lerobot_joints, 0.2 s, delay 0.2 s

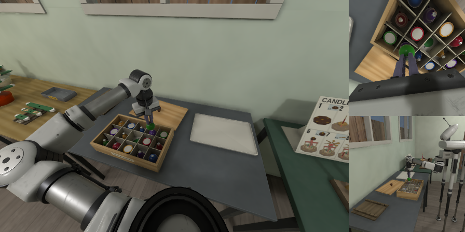R joints -80 97 78 114 79 98 107, 645 163 151, 0 0 -100, -59 80 0, 9. Torso joints 627. Base. Camera 252 6 582, 71 5 -70, 8 -100 0
{"j1.pos": -79.6, "j2.pos": 97.0, "j3.pos": 78.1, "j4.pos": 114.3, "j5.pos": 78.6, "j6.pos": 98.1, "j7.pos": 107.3, "grip.pos": 9, "t1.pos": 627.2, "forward.pos": 0.0, "left.pos": 0.0, "turn_left.pos": 0.0}

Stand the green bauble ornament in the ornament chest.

{"j1.pos": -89.9, "j2.pos": 97.5, "j3.pos": 79.8, "j4.pos": 112.8, "j5.pos": 78.9, "j6.pos": 97.0, "j7.pos": 124.6, "grip.pos": 7, "t1.pos": 627.1, "forward.pos": 0.0, "left.pos": -0.1, "turn_left.pos": 0.0}
